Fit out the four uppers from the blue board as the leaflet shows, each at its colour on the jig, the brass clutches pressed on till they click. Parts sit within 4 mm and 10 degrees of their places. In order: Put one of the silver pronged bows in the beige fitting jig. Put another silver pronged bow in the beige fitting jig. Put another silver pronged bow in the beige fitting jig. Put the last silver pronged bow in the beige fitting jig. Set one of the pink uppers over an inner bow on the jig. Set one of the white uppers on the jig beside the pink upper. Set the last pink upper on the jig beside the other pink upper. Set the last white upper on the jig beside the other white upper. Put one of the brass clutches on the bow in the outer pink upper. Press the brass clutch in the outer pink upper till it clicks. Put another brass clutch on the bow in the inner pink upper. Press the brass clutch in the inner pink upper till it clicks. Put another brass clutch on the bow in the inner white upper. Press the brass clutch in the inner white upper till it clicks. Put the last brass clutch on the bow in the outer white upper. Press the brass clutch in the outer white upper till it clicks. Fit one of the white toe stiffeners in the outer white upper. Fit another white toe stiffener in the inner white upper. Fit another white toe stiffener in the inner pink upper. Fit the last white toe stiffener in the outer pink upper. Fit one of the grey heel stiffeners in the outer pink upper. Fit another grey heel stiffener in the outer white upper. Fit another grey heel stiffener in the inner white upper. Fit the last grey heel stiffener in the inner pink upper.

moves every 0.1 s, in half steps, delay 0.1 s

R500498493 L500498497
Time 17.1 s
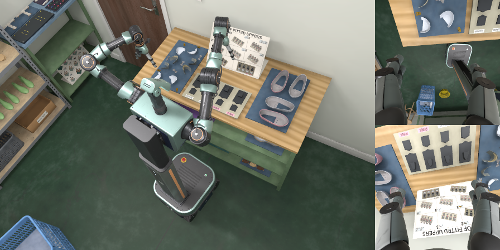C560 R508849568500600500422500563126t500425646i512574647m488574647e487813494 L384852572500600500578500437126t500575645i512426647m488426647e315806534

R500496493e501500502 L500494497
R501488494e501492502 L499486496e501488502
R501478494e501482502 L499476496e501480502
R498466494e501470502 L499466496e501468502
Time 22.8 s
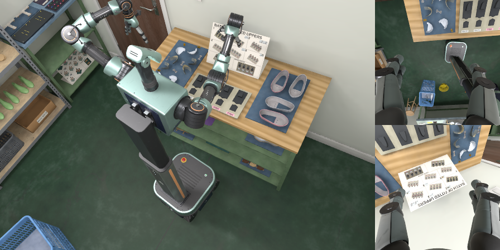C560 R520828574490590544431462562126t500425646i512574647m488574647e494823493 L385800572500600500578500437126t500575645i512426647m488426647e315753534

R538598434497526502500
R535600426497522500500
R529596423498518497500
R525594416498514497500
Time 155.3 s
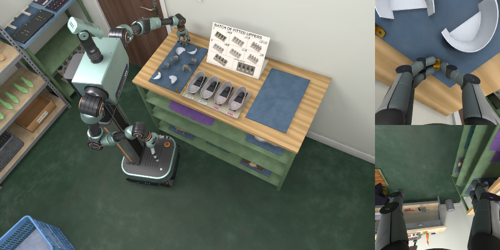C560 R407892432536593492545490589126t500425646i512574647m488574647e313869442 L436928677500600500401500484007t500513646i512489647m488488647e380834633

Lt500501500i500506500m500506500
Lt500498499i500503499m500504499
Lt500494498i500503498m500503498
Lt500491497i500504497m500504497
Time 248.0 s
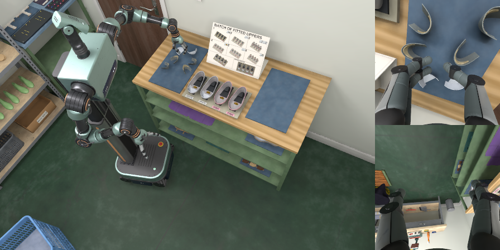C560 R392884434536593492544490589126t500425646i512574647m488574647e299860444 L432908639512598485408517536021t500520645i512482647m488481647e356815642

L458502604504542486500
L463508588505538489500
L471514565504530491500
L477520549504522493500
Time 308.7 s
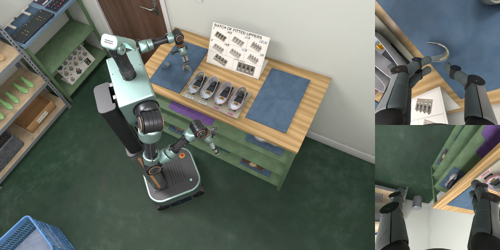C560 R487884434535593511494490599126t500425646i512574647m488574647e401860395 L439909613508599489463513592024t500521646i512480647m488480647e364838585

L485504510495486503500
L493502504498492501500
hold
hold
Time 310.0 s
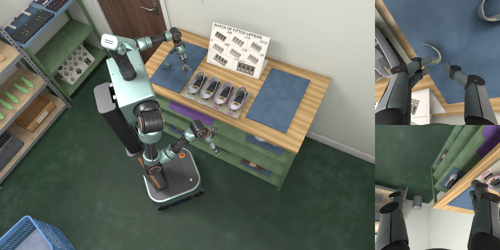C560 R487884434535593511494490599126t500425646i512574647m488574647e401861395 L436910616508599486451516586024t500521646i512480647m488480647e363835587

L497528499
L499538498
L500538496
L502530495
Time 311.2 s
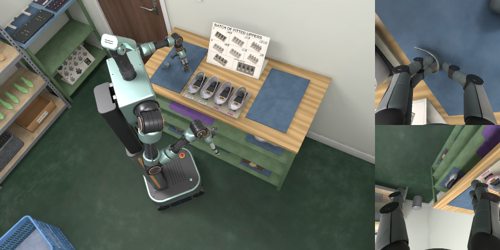C560 R487884434535593511494490599126t500425646i512574647m488574647e401861395 L436921616507599486452516586016t500518646i512484647m488485647e368842582

Lt500495500i500506499m500506499
Lt500495500i500506500m500506500
Lt500497500i500505500m500505500
Lt500497498i500502499m500502499
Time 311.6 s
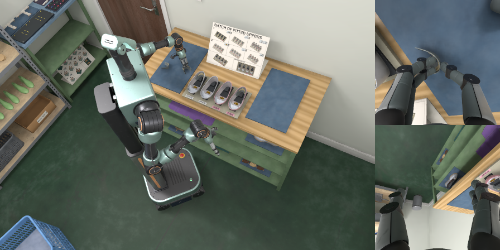C560 R487884434535593511494490599126t500425646i512574647m488574647e401860395 L436921616507599486452516586006t500513646i512489647m488490647e368842582

Lt500492496i500505497m500505497
Lt500487494i500508496m500508496
Lt500487494i500509496m500509496
Lm500509496
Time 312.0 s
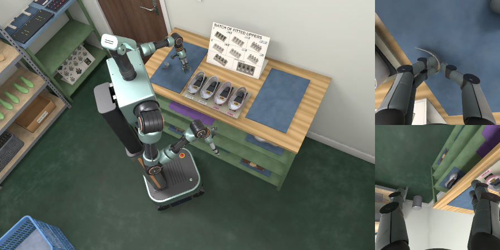C560 R487884434535593511494490599126t500425646i512574647m488574647e401861395 L436921616507599486452516586004t500512645i512490646m488491646e368842582

Lt500488495
hold
hold
L499486498
L498472496
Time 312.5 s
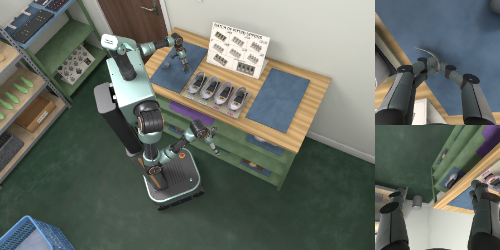C560 R487884434535593511494490599126t500425646i512574647m488574647e401861395 L436921616507599486452516586003t500512645i512490646m488491646e368842582

L500450496502502499500
L505430493502506499500
L518418482504512498500
L533418468505518497500
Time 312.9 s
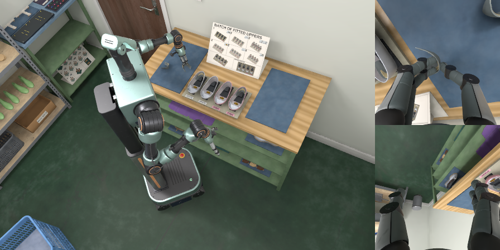C560 R487884434535593511494490599126t500425646i512574647m488574647e401860395 L437912616508599487454515587003t500511645i512490646m488491646e365838585

L554432451510530497500
L572452437514540497500
L588474425516548496500
L596488419518552496500
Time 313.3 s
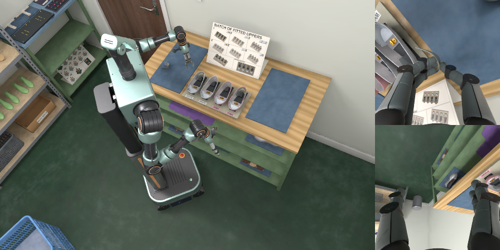C560 R487884434535593511494490599126t500425646i512574647m488574647e401861395 L447899607507599492472510596003t500511645i512490646m488491646e368839584

L595496417519554497500
L595496417520554499500
L590498421519552502500
L587500423519550502500
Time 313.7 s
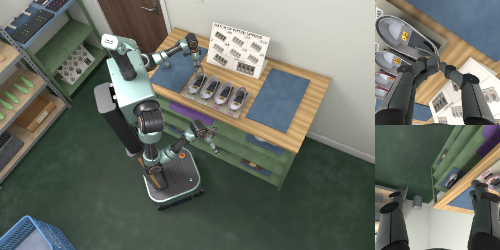C560 R487884434535593511494490599126t500425646i512574647m488574647e401861396 L468897590508600502511497599003t500511645i512490646m488491646e389855564

L578506432517544503500
L567512442514540502500
L552520456512530501500
L534526470509520500500
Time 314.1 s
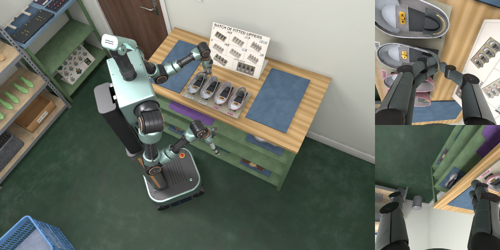C560 R487884434535593511494490599126t500425646i512574647m488574647e401860395 L485899576508599511543486589003t500511645i512490646m488491646e407858544

L516526483505512502500
L504518494
L500510500
hold
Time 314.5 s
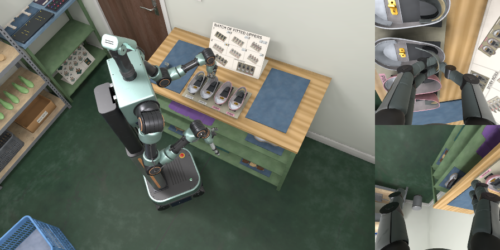C560 R487884434535593511494490599126t500425646i512574647m488574647e401860395 L490904572508599515552483584003t500511645i512490646m488491646e411857538

hold
hold
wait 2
L496498502
Lt500489496i500509496m500510496
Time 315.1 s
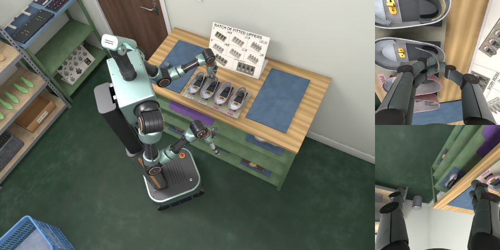C560 R487884434535593511494490599126t500425646i512574647m488574647e401860395 L490905572508599515552483584003t500511645i512490646m488491646e410857538

hold
hold
L498506501499502498500
L498512501501504497500
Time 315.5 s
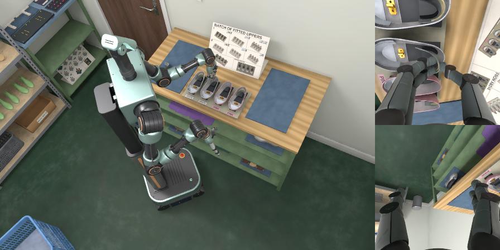C560 R487884434535593511494490599126t500425646i512574647m488574647e401860395 L490905572509599514552483584003t500511645i512490646m488491646e410857538

L497522499501504497500
L497530499499504498500
L497530499
L498524501
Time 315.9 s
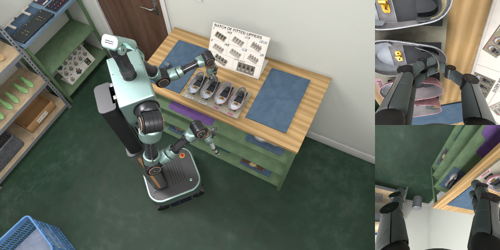C560 R487884434535593511494490599126t500425646i512574647m488574647e401860395 L490910572510598514554483582003t500511645i512490646m488491646e409858538

L498518501
L498512501t500492496i500507497m500508496
Lt500497499i500502499m500503499
L497500499t500501500i500499500m500499500
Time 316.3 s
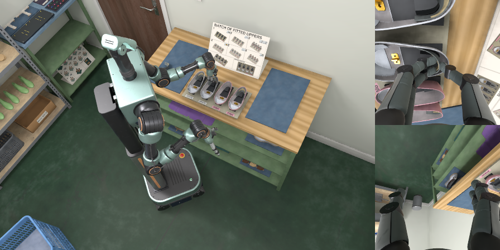C560 R487884434535593511494490599126t500425646i512574647m488574647e401860395 L490914572510598514554483582003t500511645i512490646m488491646e409858539

Lt500502500i500498500m500498500
Lt500503500i500497500m500497500
Lt500504500i500496500m500496500
Li500496500m500496500
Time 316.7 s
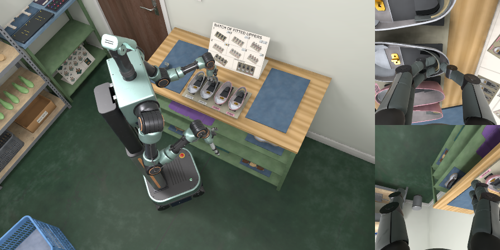C560 R487884434535593511494490599126t500425646i512574647m488574647e401860395 L490914572510598514554483582009t500514646i512488646m488488647e409858538

hold
Lm500498500
hold
hold
L498496501
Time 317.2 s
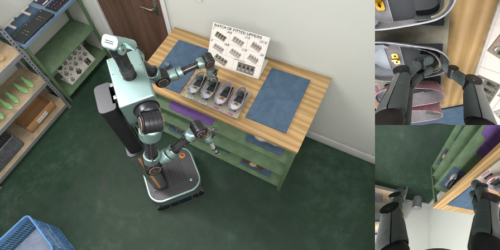C560 R487884434535593511494490599126t500425646i512574647m488574647e401860395 L490914572510598514554483582015t500517646i512484646m488485647e409858538

L498492501
L499488503
L500486504
hold
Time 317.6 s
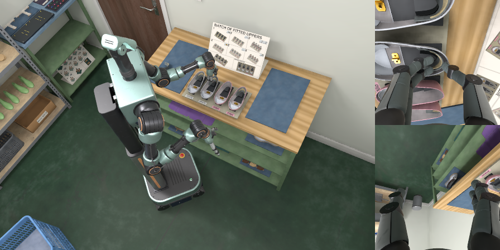C560 R487884434535593511494490599126t500425646i512574647m488574647e401860395 L490913573511598514554483582015t500517646i512484646m488484647e409858539

L500494500
hold
hold
L497492499t500504500i500496500m500496500
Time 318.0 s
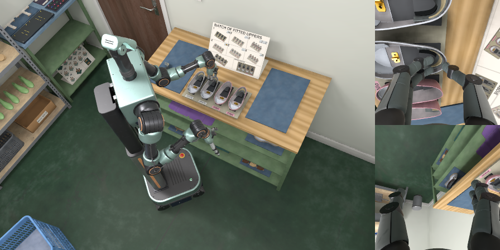C560 R487884434535593511494490599126t500425646i512574647m488574647e401860395 L491912573510598514554483582015t500517646i512484646m488484647e409857539

L496484500500498500500
L491484504499490498500i500496500m500496500
L484490508496478497500
L471492514496460496500
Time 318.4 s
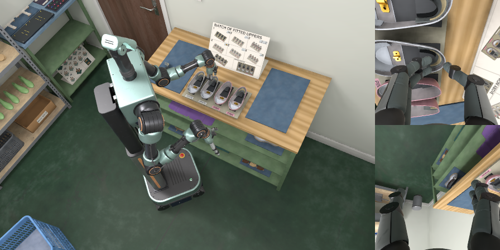C560 R487884434535593511494490599126t500425646i512574647m488574647e401860395 L490909574510598514550483585023t500521646i512481646m488481647e409858539

L462494519493442495500
L451496527493424495500
L442496531492410493500
L438496533492404493500
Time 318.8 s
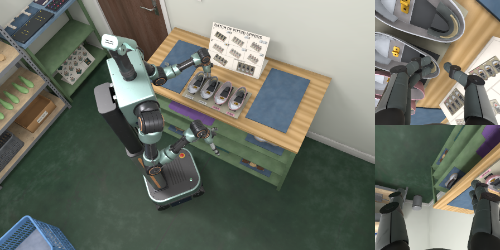C560 R487884434535593511494490599126t500425646i512574647m488574647e401860395 L481909578508599514506486599023t500521646i512480646m488480647e403859543

L438498533492402493500
L438498533494402492500
L440498532494402492500
L440498532495402494500
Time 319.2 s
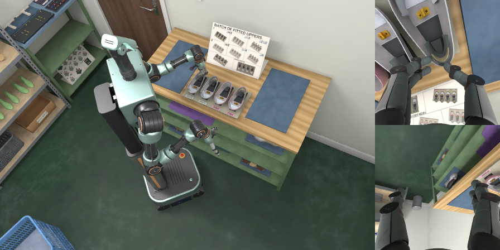C560 R487884434535593511494490599126t500425646i512574647m488574647e401860395 L468908585504599513439492579023t500521646i512480647m488480647e393860551

L440498532496402493500
L437498531496404493500
L437498531497402495500
L438498533499402494500
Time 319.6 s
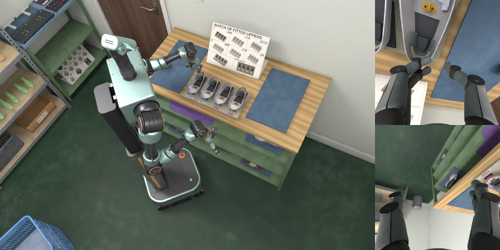C560 R487884434535593511494490599126t500425646i512574647m488574647e401860395 L456908592501599512402498521023t500521646i512480646m488480647e381857560

L440498532499402494500
L438498533499400494500
L440498532502402495500
L438498533502400495500
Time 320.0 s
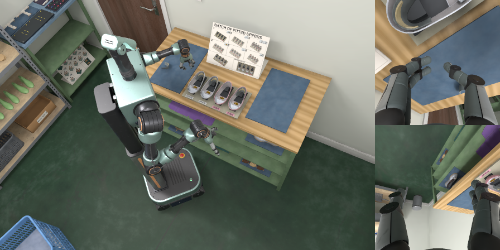C560 R487884434535593511494490599126t500425646i512574647m488574647e401860395 L443908599497599510412502452023t500521646i512480647m488480647e370852570

L439498530504402494500
L439498530504402496500
L439498530504402496500
L439496530504402496500
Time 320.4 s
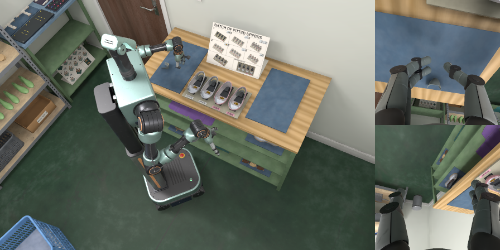C560 R487884434535593511494490599126t500425646i512574647m488574647e401861395 L430908606493599510465507406023t500521646i512480646m488480647e359842579

L437496531507402496500
L438498533509402496500
L441500529509404496500
L445500528507410496500
